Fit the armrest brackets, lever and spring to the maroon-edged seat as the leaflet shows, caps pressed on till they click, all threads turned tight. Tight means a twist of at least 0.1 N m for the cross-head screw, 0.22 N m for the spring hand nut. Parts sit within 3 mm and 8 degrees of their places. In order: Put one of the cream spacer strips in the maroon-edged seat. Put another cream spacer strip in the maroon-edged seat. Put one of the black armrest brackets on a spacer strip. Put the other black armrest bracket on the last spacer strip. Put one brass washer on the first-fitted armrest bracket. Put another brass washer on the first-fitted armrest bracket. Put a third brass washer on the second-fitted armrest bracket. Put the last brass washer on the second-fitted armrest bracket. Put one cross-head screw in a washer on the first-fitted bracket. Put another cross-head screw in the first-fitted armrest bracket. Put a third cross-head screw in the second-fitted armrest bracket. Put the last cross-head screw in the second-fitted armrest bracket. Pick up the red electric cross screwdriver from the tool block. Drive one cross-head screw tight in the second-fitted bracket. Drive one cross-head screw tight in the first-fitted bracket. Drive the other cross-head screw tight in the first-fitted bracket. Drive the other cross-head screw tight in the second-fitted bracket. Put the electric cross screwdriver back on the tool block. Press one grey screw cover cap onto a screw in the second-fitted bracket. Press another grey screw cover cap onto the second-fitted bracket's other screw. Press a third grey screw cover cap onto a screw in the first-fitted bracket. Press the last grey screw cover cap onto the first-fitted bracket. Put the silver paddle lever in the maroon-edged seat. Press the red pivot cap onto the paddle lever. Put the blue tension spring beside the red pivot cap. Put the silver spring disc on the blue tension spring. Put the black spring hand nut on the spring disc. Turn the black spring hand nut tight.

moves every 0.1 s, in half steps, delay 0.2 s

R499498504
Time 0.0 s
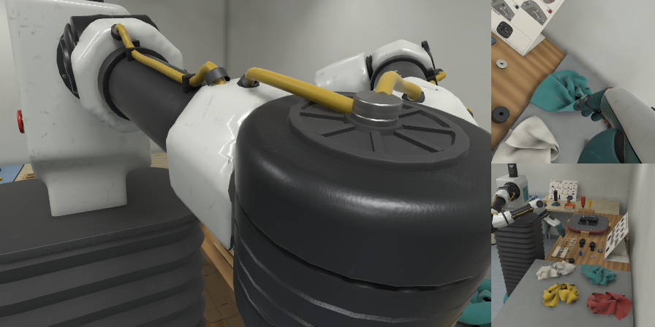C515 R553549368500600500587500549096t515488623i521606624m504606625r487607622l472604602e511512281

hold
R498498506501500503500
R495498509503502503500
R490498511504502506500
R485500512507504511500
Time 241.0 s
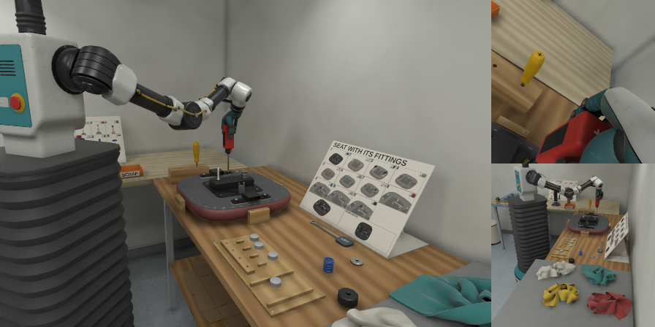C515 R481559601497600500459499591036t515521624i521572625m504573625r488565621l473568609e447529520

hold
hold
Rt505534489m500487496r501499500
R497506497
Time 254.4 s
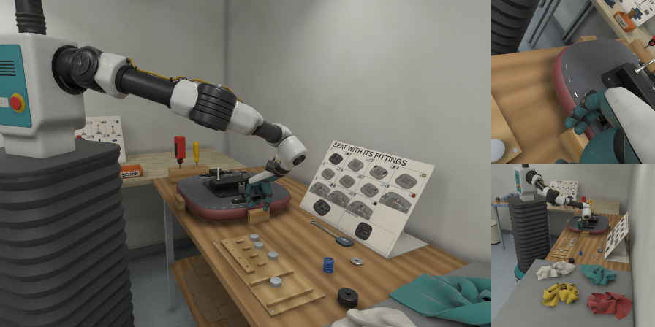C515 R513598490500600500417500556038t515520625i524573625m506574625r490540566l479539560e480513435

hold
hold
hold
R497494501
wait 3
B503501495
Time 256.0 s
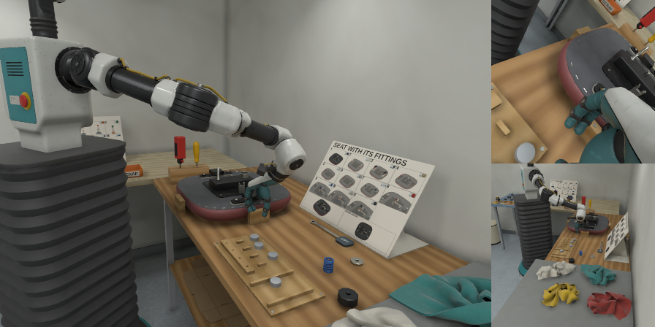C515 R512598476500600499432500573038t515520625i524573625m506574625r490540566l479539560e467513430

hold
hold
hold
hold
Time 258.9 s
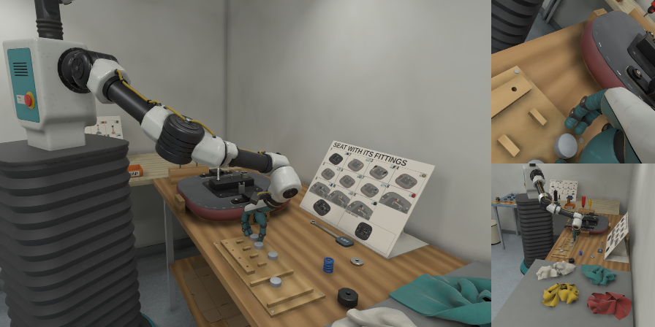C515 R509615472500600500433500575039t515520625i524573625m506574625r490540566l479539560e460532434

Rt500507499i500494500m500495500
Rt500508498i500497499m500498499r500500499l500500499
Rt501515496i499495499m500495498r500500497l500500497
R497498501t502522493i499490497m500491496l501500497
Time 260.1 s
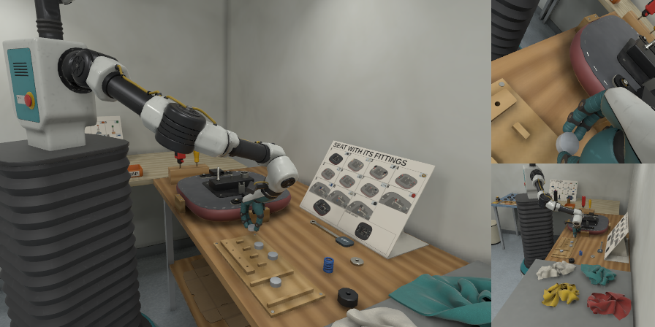C515 R506607479501600500435501576021t515530624i524565625m505565624r490540559l479540554e463520429

R455446594502506501500
R457448595502506501500r499501499l500501499
R457452595502506501500
R457454597500506500500
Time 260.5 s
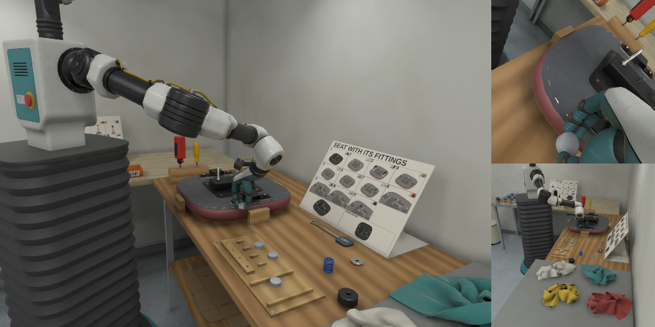C515 R498596498500600500438501578021t515530624i524565625m505565625r490541557l478541552e465517429

R457454595500506500500r500502499
R458454598500506500500
R458454598500506500500
R457454597500506500500
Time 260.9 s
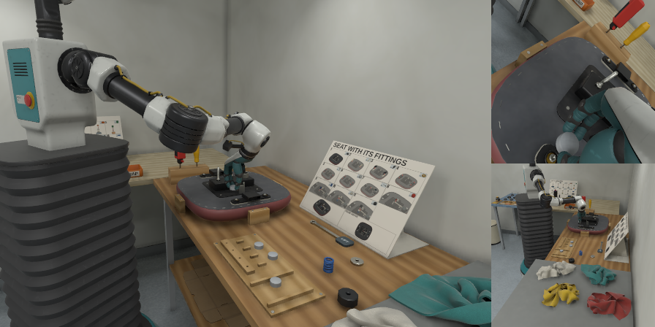C515 R489587518500600500441500581021t515530624i524565625m505565625r490543556l478542551e462532437

R456454599501506498500
R456458599501506498500
R455464601500508500500
R455480601500506500500
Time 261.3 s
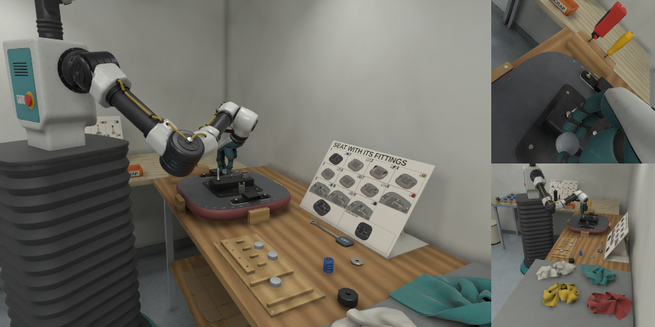C515 R481578538500600500445500583021t515530624i524565625m505565625r490543556l478542551e455551458

R453496602500506500500
R453518600501506498500
R454532598501506498500
R455544594501506498500
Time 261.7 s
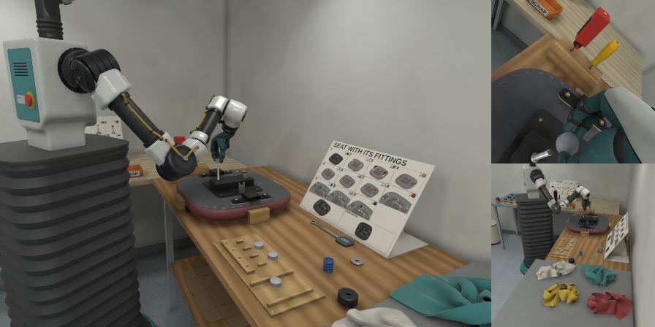C515 R472575559500600500449500586021t515530624i524565625m505565625r490543556l478542551e442562486

R456546593501506498500
R459548589501506498500
R461544584501506498500
R470534566
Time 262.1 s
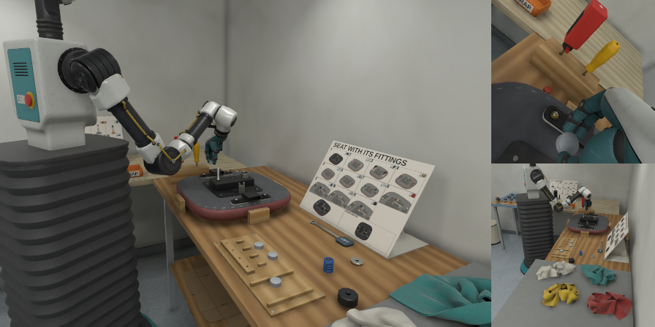C515 R464584578500600500452500588021t515530624i524565625m505565625r490543556l478542551e427563506

R481522540
R491510518503502499500
hold
hold
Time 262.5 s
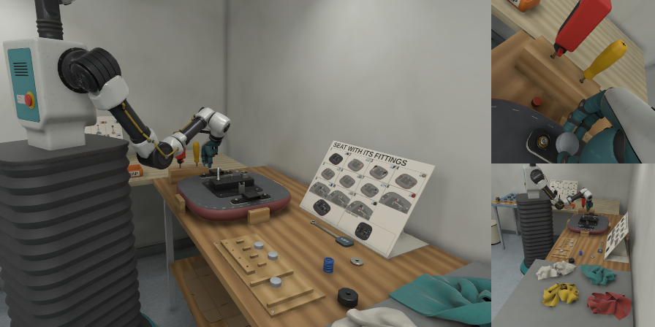C515 R459591590500600499454501589021t515530624i524565625m505565625r490543556l478542551e422561513

hold
hold
hold
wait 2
R498498499
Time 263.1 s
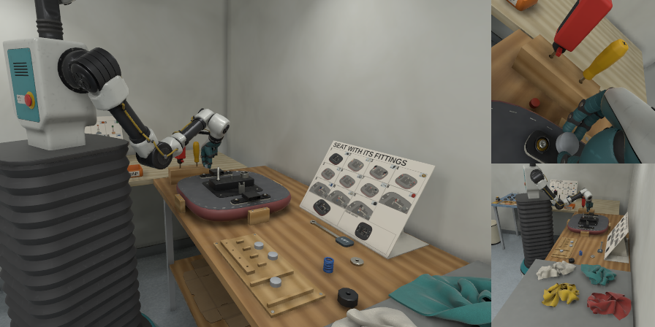C515 R459591590500600500455500589021t515530624i524565625m505565625r490543556l478542551e421561513

Rt501519494i499489496
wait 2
R488508491
R478520484t501512497i498493499m501494498
R474528482
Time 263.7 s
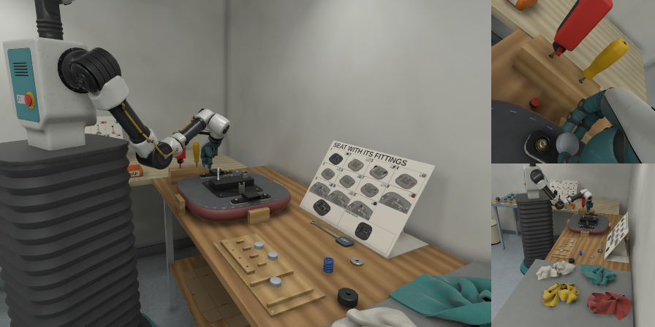C515 R459592590500600500455500589020t514529624i524564624m505565625r490543556l478542551e421562512

R479526486i498493498
R488520493t502514496
R494510498
R499502504
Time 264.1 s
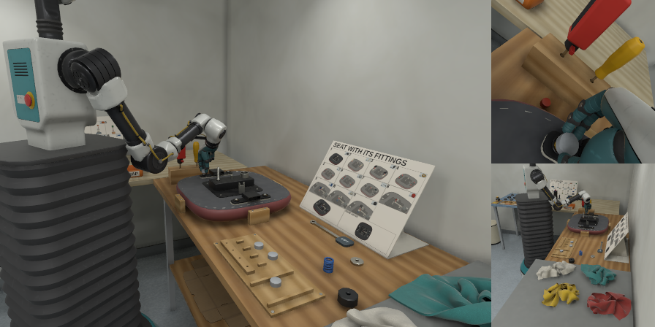C515 R455598587500600500455500589021t514529624i523565625m507565625r490543556l478542551e417565509

R499502504t502515496i499492498m499493497
R499502502
R498500499t503516495
hold
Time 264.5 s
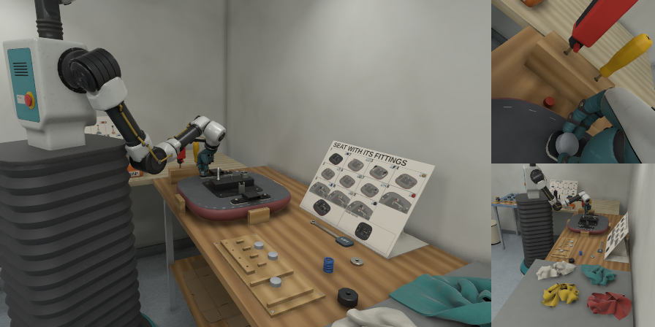C515 R455599588500600500455500589021t514529624i524565625m506565625r490543556l478542551e417565510

Rt502517495i499491497m500493497
R498498499
Ri498491497
hold
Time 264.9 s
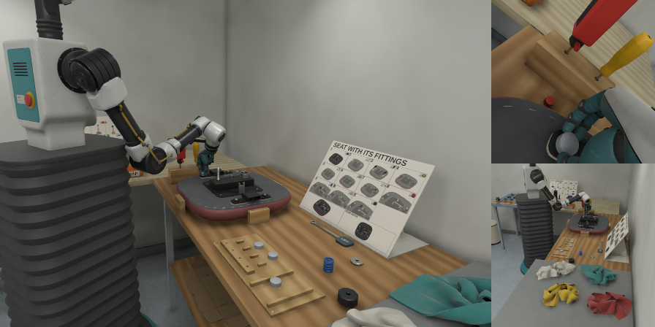C515 R455599588500600500455500589021t515529624i524565625m506565624r490543556l478542551e417565509

Rt501508498i499496499m500496499
Rt500501500i501500500m500499500
Rt500498500i501502500m500502500
Rt500497500i500503500m500504500
hold
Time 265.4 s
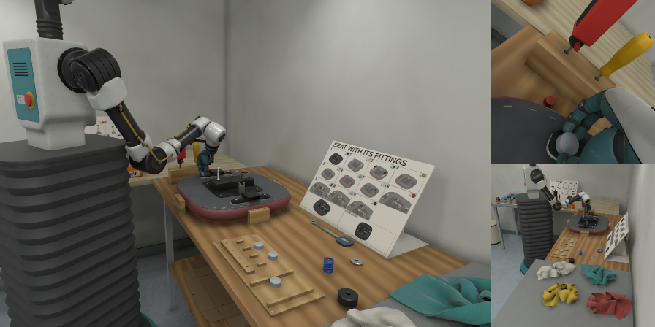C515 R455599588500600500455500589023t515528624i524566625m506565625r490543556l478542551e417565509

Rm500501500
Rt500498500i500501500m500501500r500498504l501498502
Rr500499503l500499503
R496492499i500501500r500498507l500498506
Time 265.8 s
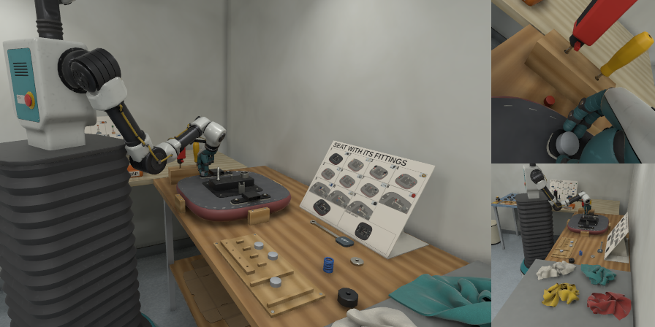C515 R455600588500600500455500589029t515525624i524568625m506569625r490543557l478541552e417565509

R498484499r500499504
R499478502r500500504l500500503
R501476504r500500502l501500502
R501482504r500500502
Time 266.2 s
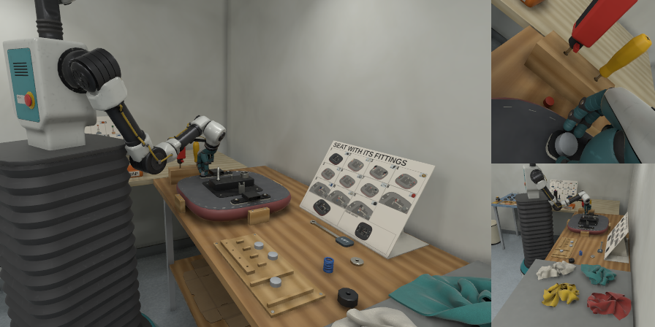C515 R455597588500600500455500589031t515524624i524569625m506569625r490541563l478539558e417564510

Rr500500502
Rr500500502l500500501
Rr500499501
hold
Rt500505500i500496500m500496500
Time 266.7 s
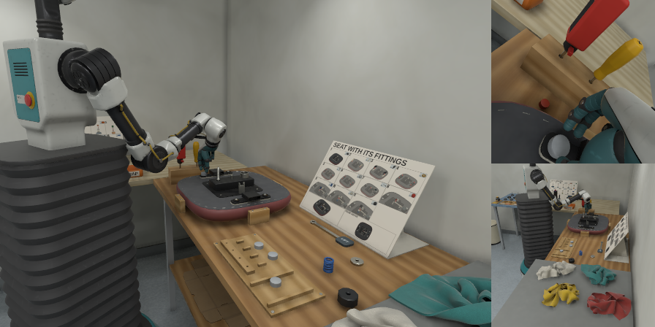C515 R455596588500600500455500589031t515524624i524569625m506569625r490540566l478539560e418564511

hold
Rt500505500i500496500
Rt500504500i500496500m500496500
Rt500504500i500496500
Rt500504500i500496500m500496500
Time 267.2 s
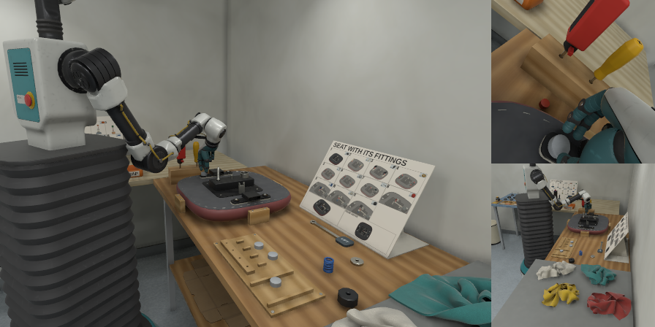C515 R455596588500600500455500589021t515529624i524565625m506565625r490540566l478539560e418564511

Rt500504500i500496500m500496500
Rt500504500i500496500
Rt500504500i500496500m500496500
Rt500504500i500496500m500496500
